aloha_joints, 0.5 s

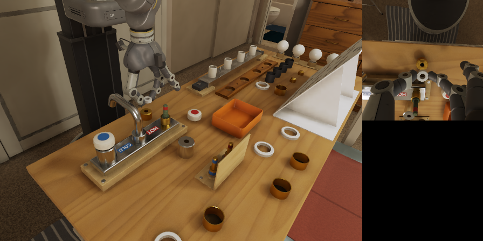R joints 77 63 70 125 -94 68 -73, 462 -136 82, 0 4 -100, -4 100 4, 22, tips 0 -24 175, 30 95 177, 0 21 177, -30 107 171. Torso joints 801. Base. Camera 956 -540 468, -53 61 -60, 73 68 4
[1.347, 1.103, 1.218, 2.183, -1.636, 1.189, -1.271, 0.15, 0.000, -0.024, 0.175, 0.030, 0.095, 0.177, 0.000, 0.021, 0.177, -0.030, 0.107, 0.171, 0.801, 0.000, 0.000, 0.000]

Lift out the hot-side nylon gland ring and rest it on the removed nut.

[1.308, 1.166, 1.135, 2.170, -1.721, 1.144, -1.212, 0.05, 0.000, -0.020, 0.174, 0.030, 0.094, 0.177, 0.000, 0.014, 0.175, -0.030, 0.108, 0.170, 0.801, 0.000, 0.000, 0.000]
